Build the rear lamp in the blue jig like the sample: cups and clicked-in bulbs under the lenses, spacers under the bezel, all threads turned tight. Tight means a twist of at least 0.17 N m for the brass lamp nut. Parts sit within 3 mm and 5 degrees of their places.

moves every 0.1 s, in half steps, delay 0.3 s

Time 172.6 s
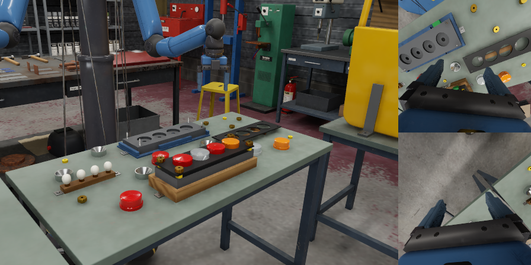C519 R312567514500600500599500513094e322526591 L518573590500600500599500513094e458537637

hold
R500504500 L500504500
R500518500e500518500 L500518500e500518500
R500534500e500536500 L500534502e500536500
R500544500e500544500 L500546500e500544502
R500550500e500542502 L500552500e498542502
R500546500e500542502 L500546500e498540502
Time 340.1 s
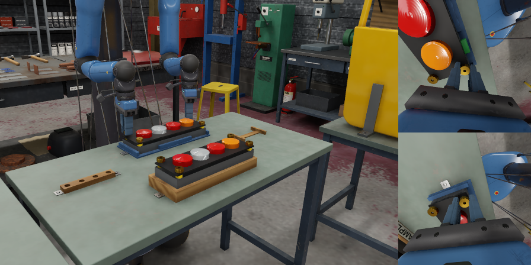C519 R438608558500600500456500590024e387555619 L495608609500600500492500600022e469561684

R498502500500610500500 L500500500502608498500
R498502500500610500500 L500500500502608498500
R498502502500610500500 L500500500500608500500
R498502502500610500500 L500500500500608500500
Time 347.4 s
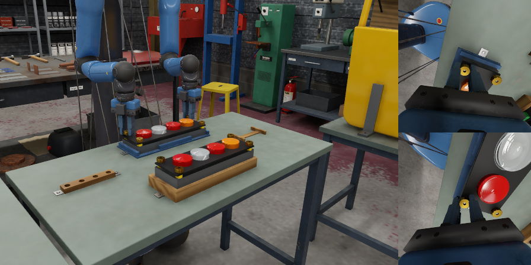C519 R438609558500600500593500462023e387555619 L495609609500600500573500432022e469561684

R498500500500608500500 L500500500500608498500
R498500500500610502500 L500500500500608498500
R498500500500610502510 L500500500500608500510
R498500500500608500509 L500500500500610500500
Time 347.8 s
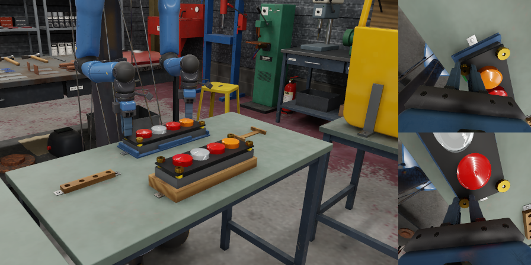C519 R438609558500600500534500406023e387555619 L495609609500600500499500400022e469561684

R498498500500600500500 L500500500500602498500
R498498500500562502500 L500500500500562498500
R500500500 L500498500500520500500
R500500500500502500500
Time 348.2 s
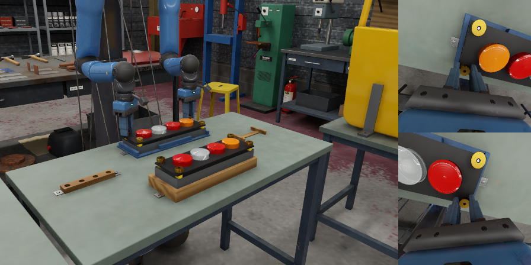C519 R438609558500600500454500411030e387555619 L495609609500600500426500433032e469561684

hold
L500500500500500500500
hold
hold
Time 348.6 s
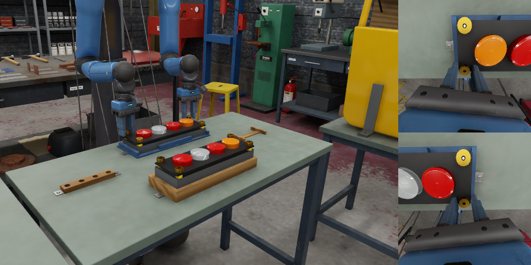C519 R438609558500600500439500421032e387555619 L495609609500600500415500448032e469561684

R500500502500454500500 L500500500500454500500
R500500500500408500500 L500500500500406500500
R500500500500394500500 L500500502500392500500
R500500500500392500500 L500498502500392500500
R500500500500392500500 L500498500500392500500
R500500500500392500500 L500500498498392500500
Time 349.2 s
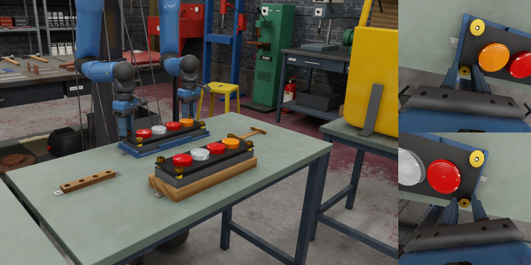C519 R438609558500600500469500405032e387555619 L495609609501600500438500422032e469561684

R500500500500392500500 L500500500498392500500
R500498500502390500500 L500500502500392500500
R500498500502390500500 L500500500500392502500
R500500500500392500500 L500500500500392500500
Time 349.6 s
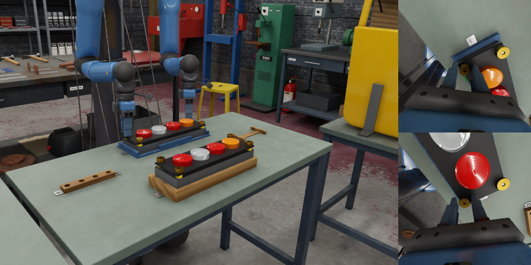C519 R438609558500600500550500413032e387555619 L495609609501600500516500401032e469561684

R500500500500392500500 L500500500500392500500
R500500502500392500500 L500498500500392500500
R500500500500392500500 L500498500500392500500
R500500500500392500500 L500500500498390500500
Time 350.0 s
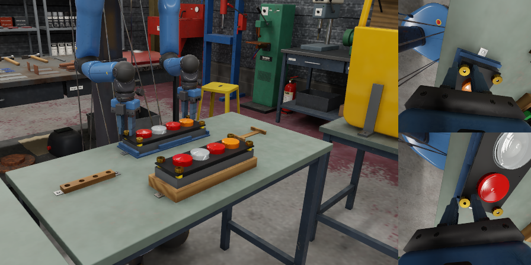C519 R438609558500600500595500469032e387555619 L495609609500600500578499437032e469561685

R500500500500392500500 L500500500498390500500
R500498500500392500500 L500500500500392502500
R500498500500392500500 L500500500500392502500
R500500500500392502500 L500500500500392500500
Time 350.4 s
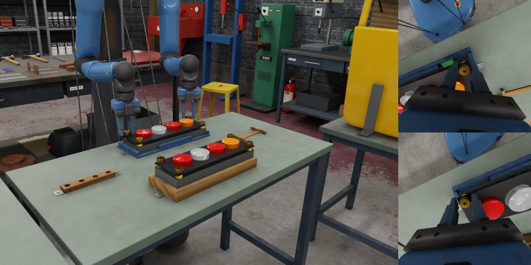C519 R438609558500600500581500558032e387555620 L495609609501600500596499526032e469561685

R500500500500392502500 L500500500500392500500
R500500500502392500500 L500498500498392500500
R500500500502392500500 L500498500498392500500
R500500500500392500500 L498500500500392500500
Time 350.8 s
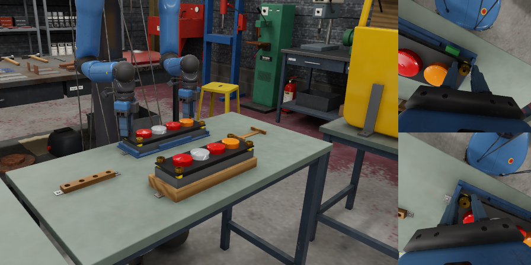C519 R438609558500600500511500599032e387555619 L495609610500600500545500589032e469561684

R500500500500390500500 L498500500500392500500
R500500500500392500500 L500500500500392500500
R500498500500392500500 L500500500500392500500
R500498502500392500485 L500500500498392500485
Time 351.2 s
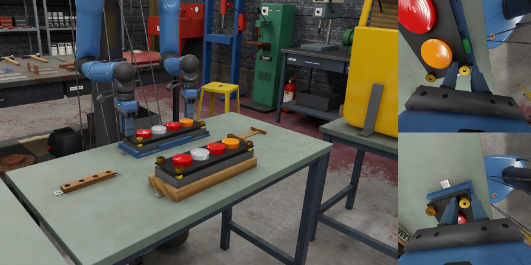C519 R438609558499600500434500575032e387555619 L495609609501600500464500593032e469561684

R500500502500392500500 L500500500498392500500
R500500500500406500500 L500498502500406500500
R500500500500484500500 L500498500500484500500
R498500500500566500500 L500498500500566500500
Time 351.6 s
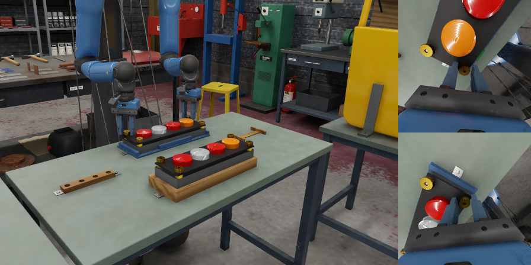C519 R438609558499600500400499501032e387555619 L495609609501600500407501536032e469561684

R498500500500602500500 L500498500500602500500
R498500500500610500500 L500498500500608500490
R498500500500610500490 L500498500500608500500
R498500500500610500500 L500498500500608500500
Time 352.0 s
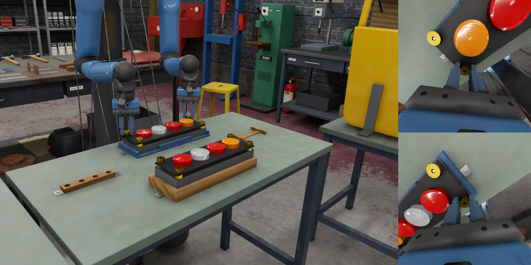C519 R438609558500600500401500487024e387555619 L494609609501600500403501523024e469561685

R498500500500610500500 L500498500500608500500
R498500500498610500500 L500498502500610498500
R498500500498610500500 L500498502500610498500
R498500500500610500500 L500498502502608500500
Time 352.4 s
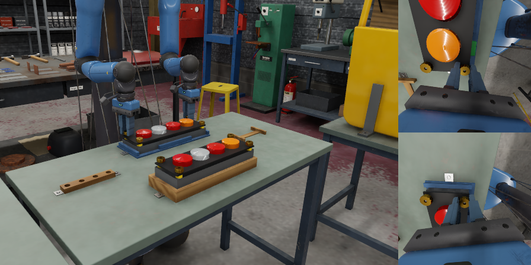C519 R438609558500600500424500565024e387555619 L495609609500600499451501587023e469561685

R498500500500608500500 L500498502502608500500
R498500500500610500500 L500498502502608498500
R498500500500610500500 L500498500500608498500
R498500502500610500500 L500498500500608498500
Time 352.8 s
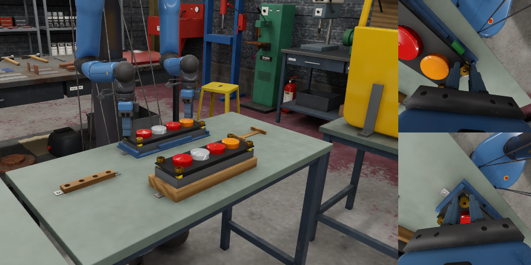C519 R438609558500600500497500600024e387555619 L495609609500600499532501595023e468561685

R498500502500610502500 L500498500500610498500
R498500502500608502500 L500498502500610498500
R498500502498608500500 L500498502500608498500
R498500502498610500500 L500498502500608498500
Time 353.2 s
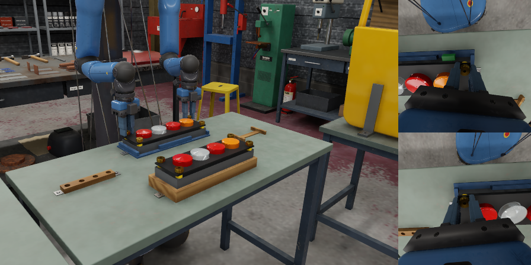C519 R438609558500600500572500569024e387555619 L495609609500600499592500540023e469561685

R500500502500608500500 L500498500500608498500
R500500502500608500500 L500498500500608498500
R500500502500608500500 L500498500500608498500
R500500502500608500500 L500498502500610500500
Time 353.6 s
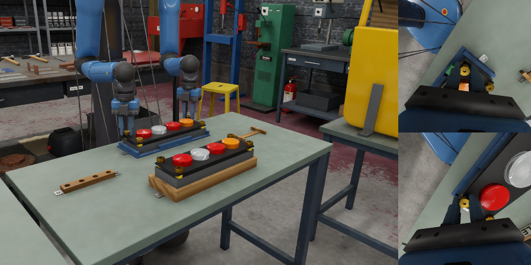C519 R438609558500600500600500492024e387555620 L495609609500600499591500458023e468561685

R500500502500608500500 L500498502500610500500
R500500502500608500500 L500498502500608500500
R500500500500608500500 L500498502500608498500
R500500500500610500510 L500498502500608498510
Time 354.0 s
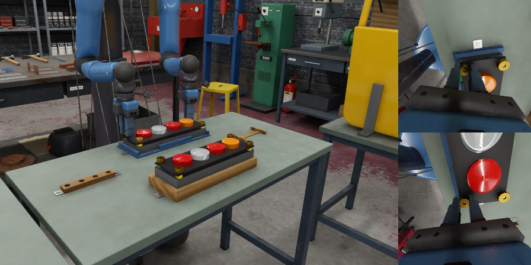C519 R438609558500600500561500421024e387555619 L495609609500600500529499404023e469561685

R500500500500610500508 L500498500502608500509
R500500500500600500500 L500498500502600500500
R500500500500562500500 L500500500500562500500
hold
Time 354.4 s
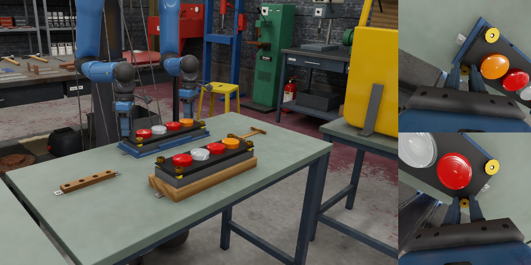C519 R438609558500600500482500402024e387555619 L495609609501600499449500414023e468561685

hold
L500500500500500500500
hold
L500498500
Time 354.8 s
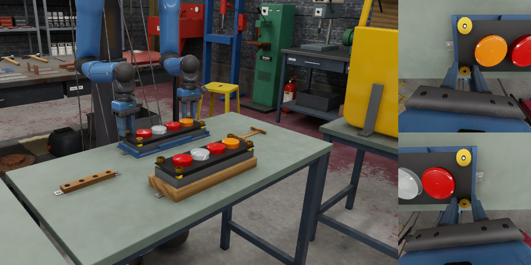C519 R438609558500600500438500421032e387555619 L495609609500600500415500448032e469561685

hold
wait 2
R500498500500454500500 L500500500500454500500
R500498500500408500500 L500500500500408500500
R500500500500394500500 L500500500500394500500
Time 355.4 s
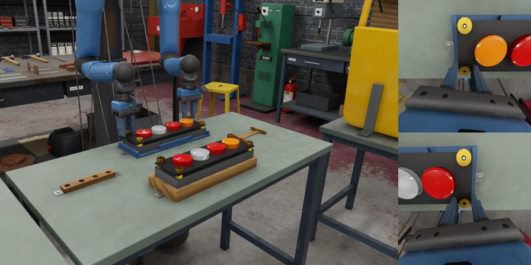C519 R438609558500600500439500421032e387555619 L495609609500600500415500448032e469561684

R500500500500392500500 L500500500500392500500
R500500500500392500500 L500500500500390500500
R500500500500392500500 L500500500500390500500
R500500502500390500500 L500498500500392500500
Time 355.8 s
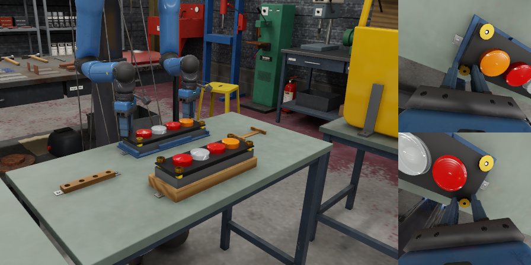C519 R438609558500600500489500401032e387555619 L495609609500600500455500411032e469561684

R500500502500390500500 L500498500500392500500
R500498500500392500500 L500500500500392500500
R500498500502392500500 L500500500500392500500
R500500500502392500500 L500500500500392500500
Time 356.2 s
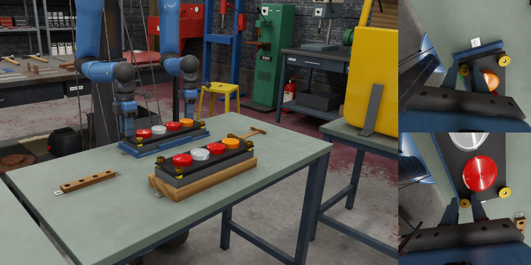C519 R438609558500600500567500426032e387555619 L495609609500600500536500407032e469561684

R500500500500392500500 L500500500500392500500
R500500500500392500500 L500500500498392500500
R500500500500392500500 L500498500498390500500
R500500500500392500500 L500498502500392500500
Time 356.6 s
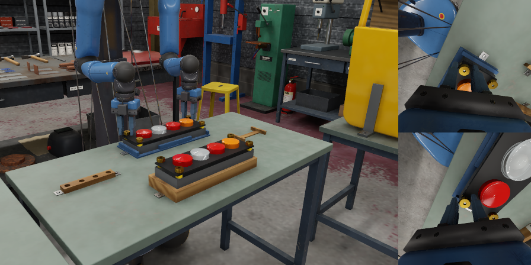C519 R438609558500600500600500500032e387555619 L495609609500600500594500465032e469561684

R498500500500390500500 L500500500500392500500
R500500500500390500500 L500500500500390502500
R500498500500392500500 L500500500500392502500
R500498500500392502500 L500500500500392500500
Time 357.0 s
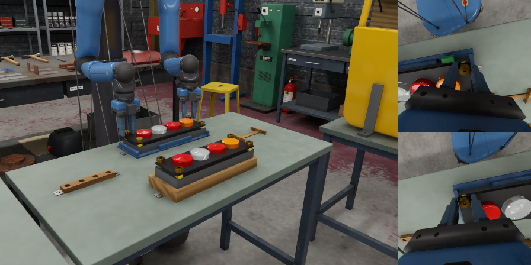C519 R438609558500600500568500574032e387555619 L495609610501600500589499545032e469561685

R500500500500392502500 L500500500500392500500
R500500500500392500500 L500498500498392500500
R500500500500392500500 L500498500498392500500
R500500500500392500500 L498500500500392500500
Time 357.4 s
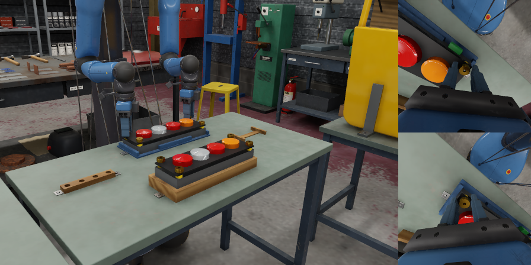C519 R438609558500600500500500600032e387555619 L495609609500600500536500593032e469561684

R500500500502392500500 L500500500500392500500
R500500500502392500500 L500500500500392500500
R500500500500392500486 L500500500500390500485
R500498500500392500500 L500500500498392500500
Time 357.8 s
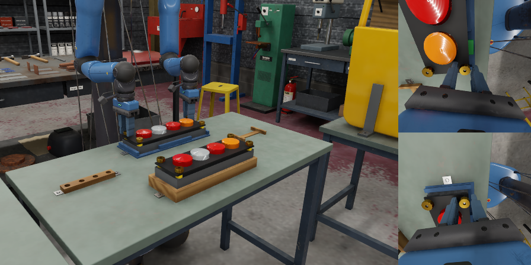C519 R438609558500600500420500559032e387555619 L495609609500600500446500584032e469561684

R500498500500406500500 L500500500498408500500
R500500500500484500500 L500498502500484500500
R498500502500566500500 L500498500500566500500
R498500502500602500500 L500498500500602500500
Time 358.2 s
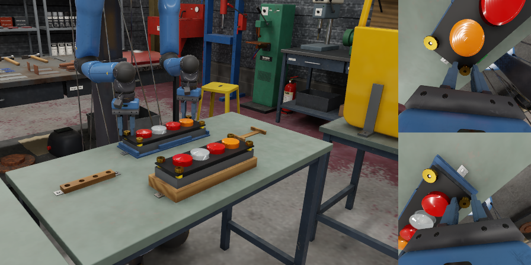C519 R438609558499600500402499480032e387555619 L495609609501600500401501516032e469561684

R498500502500610500500 L500498502502608500500
R500500500500610500490 L500498502502608500490
R500500500498608500500 L500498502500610498500
R500500500498608500500 L500498502500610498500
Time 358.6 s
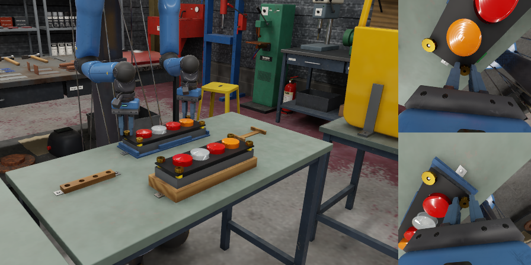C519 R438609558500600500400500508024e387555619 L495609609500600499409501542024e468561685

R500500500500608500500 L500498500500608500500
R500500500500608500500 L500498500500608500500
R500500500500610500500 L500498500500608498500
R500500500498610500500 L500498500500608498500
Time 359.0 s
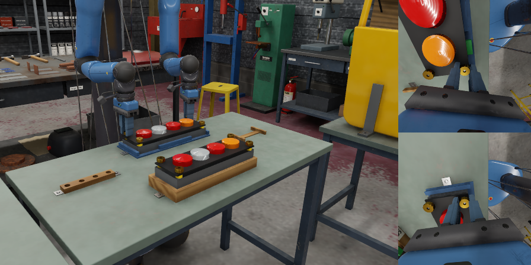C519 R438609558500600500439500579024e387555619 L495609609500600500471501596024e468561685

R500500500498608500500 L500498500502608500500
R500500500500608500500 L500498500502610498500
R500500500500608500500 L500498500500610498500
R500500500500608500500 L500498500500608498500
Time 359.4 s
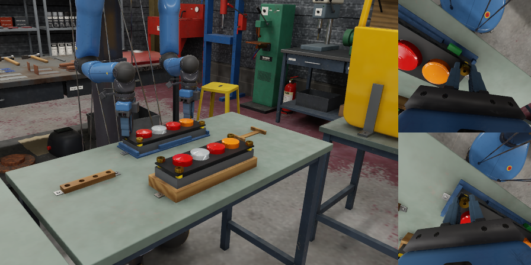C519 R438609558500600500508500600024e387555619 L495609609500600499542500591024e468561685

R498500500500610500500 L500498500500608498500
R498500500498610500500 L500498500500608498500
R498500500498608502500 L500498500500608498500
R498500500500608500500 L500498500500610498500
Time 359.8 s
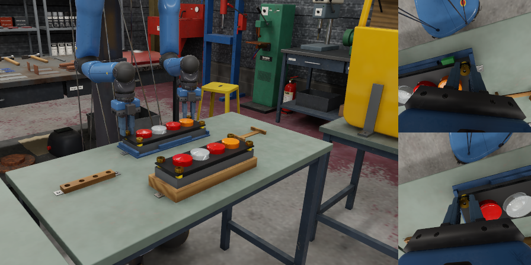C519 R438609558500600500585500553024e387555619 L495609609500600499598500520024e468561685

R498500500500608500500 L500498500500608498500
R498500500500608500500 L500498500500608498500
R498500500500610500500 L500498500500610498500
R498500500500610500500 L500498500500610498500
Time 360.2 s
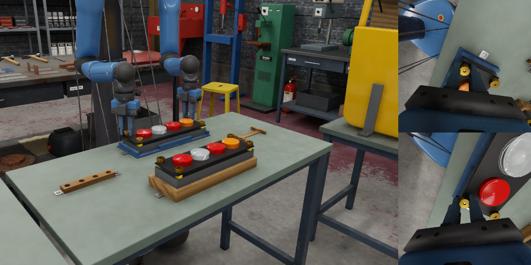C519 R438609558500600500598500482024e387555620 L495609609500600500586500449024e469561685

R498500500500608500500 L500498500500608498500
R498500500500608500500 L500498500500608498500
R498500500500608500510 L500498500500610500510
R498500500500608500508 L500498502500608500508
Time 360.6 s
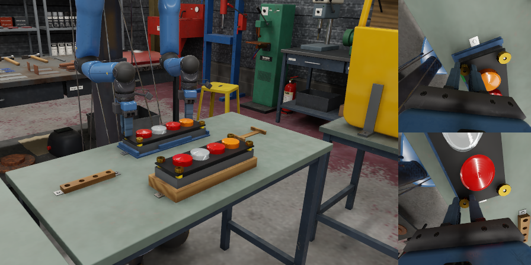C519 R438609558500600500544500410024e387555619 L495609609500600500509500400024e469561684

R498500500500602500500 L500498502500600498500
R498500502500562500500 L500498502500562498500
R500500502500520500500 L500500500500522500500
hold
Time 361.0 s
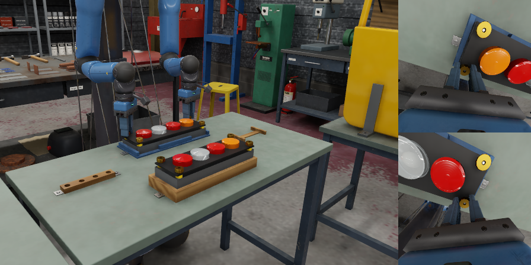C519 R438609558500600500463500407025e387555619 L495609609500600500432500426024e469561684

hold
hold
hold
R500498500500456500500 L500498500500454500500
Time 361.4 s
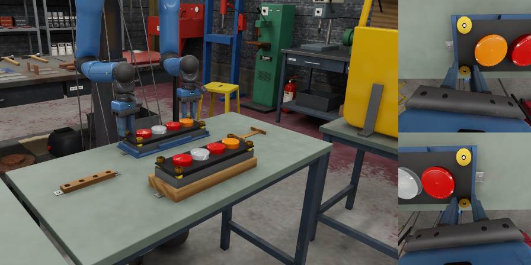C519 R438609558500600500439500421032e387555620 L495609609501600500414500448032e469561685

R500498500500410500500 L500498500500408500500
R500500500500394500500 L500500500500394500500
R500500500500394500500 L500500500500394500500
R500500500500394500500 L500500500498394500500
R500500500500394500500 L500500500498394500500
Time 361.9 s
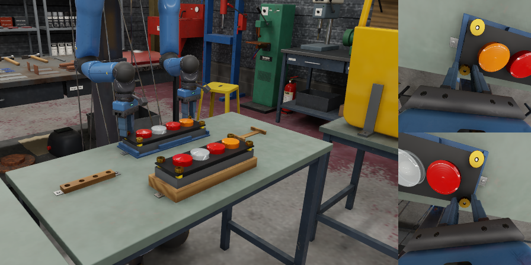C519 R438609558500600500469500405032e387555619 L495609609501600500437500422032e469561684

R500500500500394500500 L500500502500394500500
R500500500500394500500 L500498500500394500500
R500500500500394500500 L500500500500394500500
R500498500500394502500 L500500500500394502500
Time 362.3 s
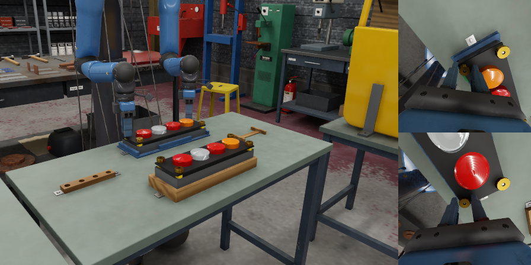C519 R438609558500600500548500412032e387555620 L495609609501600500514499401032e468561685

R500498500500394502500 L500500500500394502500
R500500500502394500500 L500498500500394500500
R498500500502394500500 L498500500500394500500
R500500500500394500500 L498500500498394500500
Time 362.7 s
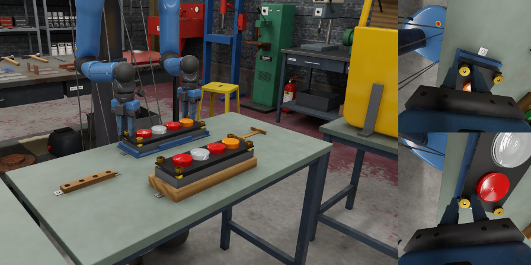C519 R438609558500600500597500475032e387555619 L495609609500600500582500443032e469561684

R500500502500394500500 L500500500500394500500
R500500502500394500500 L500498500500394500500
R500498500500394500500 L500498500500394500500
R500498500500394500500 L500500502500394500500
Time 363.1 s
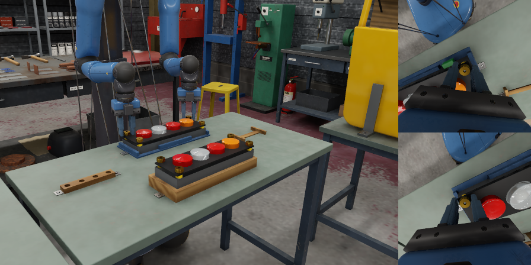C519 R438609558500600500584500554032e387555619 L495609609500600500598500521032e469561685

R500500500500394500500 L500500500498394500500
R500500500500394500500 L500500500498394500500
R500500500500394502500 L500500500500394500500
R500500500500394502500 L500500500500394502500
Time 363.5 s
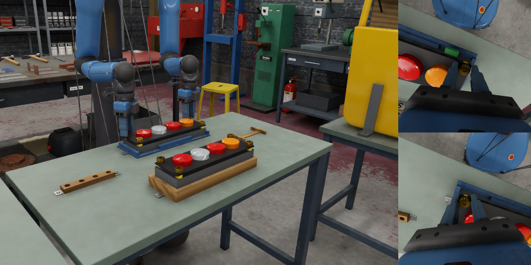C519 R438609558500600500519500598032e387555620 L495609609501600500552500586032e469561684

R500500500502394500500 L500500500498394500500
R500500500502396500500 L500500500500394500500
R500498500500394500500 L500498500500394500500
R500498500500394500485 L500498500498394500485
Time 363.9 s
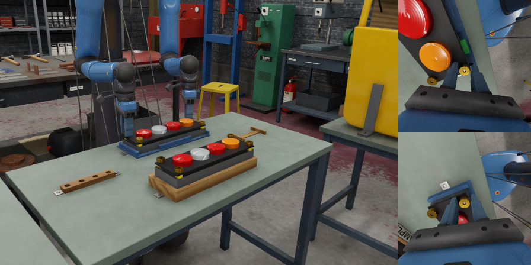C519 R438609558499600500441500581032e387555619 L495609609500600500473500596032e469561684

R498500500500394500500 L500500500498394500500
R500500500500408500500 L500500500500408500500
R500500500500484500500 L500500500500484500500
R500500500500566500500 L500500500500564500500
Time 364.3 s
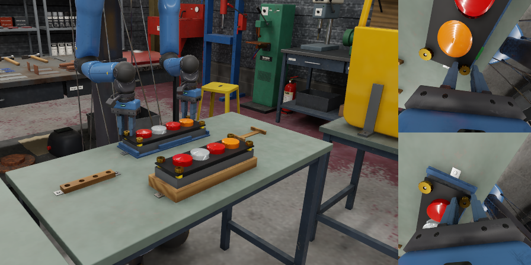C519 R438609558499600500401499512032e387555619 L495609609501600500411501546032e469561685

R500500500500600500500 L500500500500600500500
R500500500500606500500 L500500500500606500500
R500500500500606500500 L500500500502606500490
R498500500498606500490 L500500500502606500500
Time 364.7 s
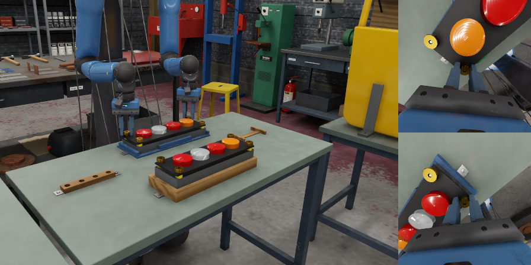C519 R438609558499600500400499499024e387555619 L495609609501600500406501533024e469561685

R498500500498606500500 L500500500500606500500
R498500500500606500500 L500498502500606500500
R500500500500606500500 L500498502500606500500
R498500500498606500500 L500498502500606498500
